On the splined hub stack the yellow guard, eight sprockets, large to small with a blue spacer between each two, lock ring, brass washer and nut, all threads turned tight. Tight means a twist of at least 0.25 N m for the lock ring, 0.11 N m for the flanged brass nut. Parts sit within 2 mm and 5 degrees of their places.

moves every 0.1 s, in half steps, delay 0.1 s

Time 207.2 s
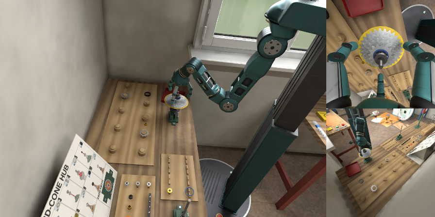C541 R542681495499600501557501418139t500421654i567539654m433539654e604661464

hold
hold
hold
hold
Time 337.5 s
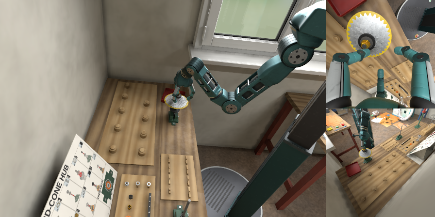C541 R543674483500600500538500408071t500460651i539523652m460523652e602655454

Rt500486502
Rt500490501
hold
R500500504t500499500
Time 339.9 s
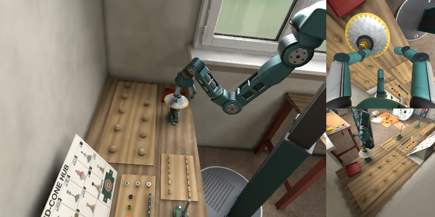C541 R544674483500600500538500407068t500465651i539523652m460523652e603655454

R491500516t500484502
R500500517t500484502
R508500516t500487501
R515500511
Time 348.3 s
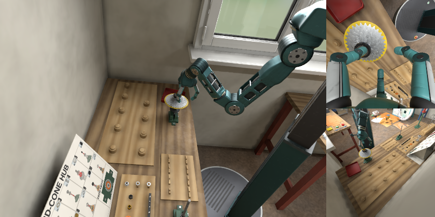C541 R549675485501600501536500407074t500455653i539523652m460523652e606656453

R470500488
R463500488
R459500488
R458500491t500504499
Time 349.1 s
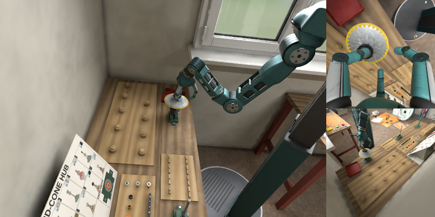C541 R548675487503600501532500405070t500461651i539523652m460523652e603655454

R473500496t500495501
R481500496t500493501
R487498494t500492501
R492500497t500491501
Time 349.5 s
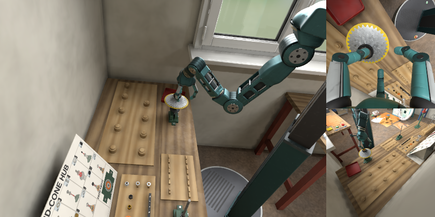C541 R548675486502600500534500406071t500460651i539523652m460523652e605656454

R494500507t500491501
R498500516t500491501
R500500522t500490502
R500500517t500495501
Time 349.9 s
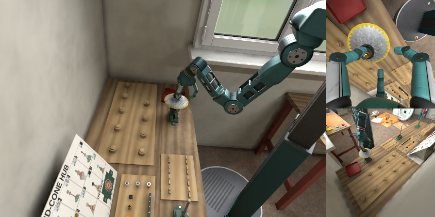C541 R548675489500600500537500407077t500451653i539523652m460523652e606656455

R492500512t500502500
R480498510t500505499
R470498512
R468500517
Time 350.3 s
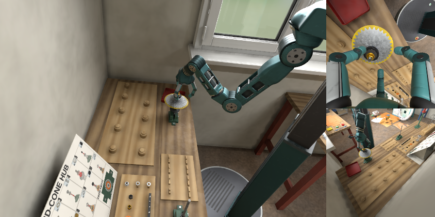C541 R545675491500600500538500407075t500454652i539523652m460523652e603655457

R474500523t500501500
R487500522
hold
hold
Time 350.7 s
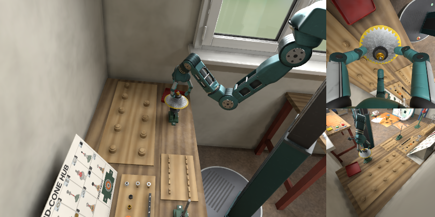C541 R542675495500600500538500407075t500455652i539523652m460523652e600653459

hold
hold
hold
R498502501500502500500t500503498i499499499m501499500
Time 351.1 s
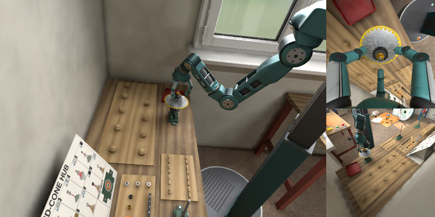C541 R542675495500600500538500407075t500455652i539523652m460523652e600653459

R498504501500506500500t500508492i494496492m506496493
R500506500500508500500t500511487i489494485m510494486
R500508500500508500500t500511487i490494486m510494485
R500508500500508500500t500510492i491495492m509495491
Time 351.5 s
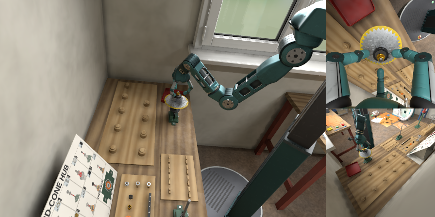C541 R542676495500600500533500406051t500466640i529517640m471517640e600653459

R500510500500508500500i491495497m509495496
R500512500500508500500i491495499m509495499
R500512500500508500500t500502499i495497499
R500506500500508500500t500504500i495497500m504497500
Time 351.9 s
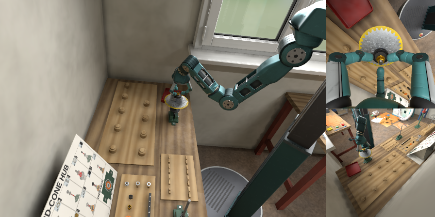C541 R542678495500600500528500404032t500473637i520511637m480511637e600653458

R500502500500506500500t500507500m504498500
R500500500500506500500t500505500i497498500
R500500500500508500500t500504500
R500500500500508500500t500500499m501499499
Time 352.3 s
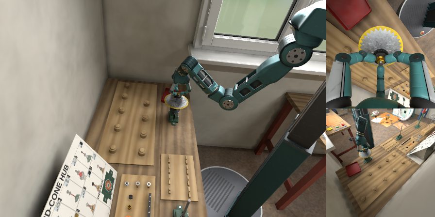C541 R542679495500600500524500403023t500479637i517510637m483510637e600653458

R500500500500508500500t500502498i496497497m504498497
R500500500500508500500t500500499i499500500m501500500
R500498500500508500500t500503499i497498498m503498499
Rt500505498i495497497m505497497
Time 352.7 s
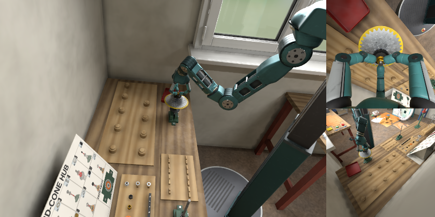C541 R542679495500600500517500401019t500480635i514508635m486508635e599653458

Rt500500501i501500501m500500501
Rt500500502i503502502m497502502
hold
Rt500502500i499499501m501499501
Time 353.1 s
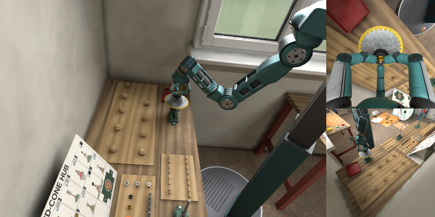C541 R542679495500600500517500401019t500482636i515509636m485509636e599653458

Rt500505500i496498500m504498500
Rt500505500
Rt500505500i498499500m504497500
Rt500500499i499499499m501499499
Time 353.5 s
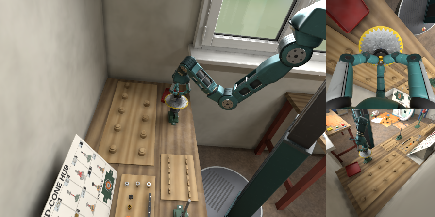C541 R542679495500600500517500401013t500486637i513508637m488507637e599653458

Rt500503497i494497496m506497496
R500502500t500506495i489494492m510494492
Rt500509494i487492490m513493490
hold
hold
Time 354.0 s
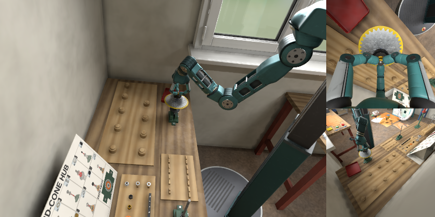C541 R542679495500600500517500401011t500487635i512507636m488507636e599653458

R500500500500516500500
R500500500500532500500
R498500501500540500500
R498500501500542500500
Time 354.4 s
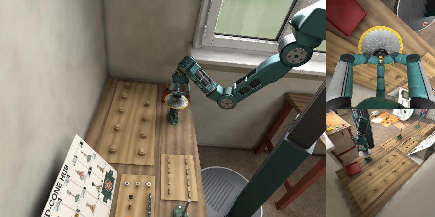C541 R542679495500600500499500400010t500487635i512507636m488507636e597651459

R500500500500542500500
R500500500500538500500
R498500501500524500500
hold
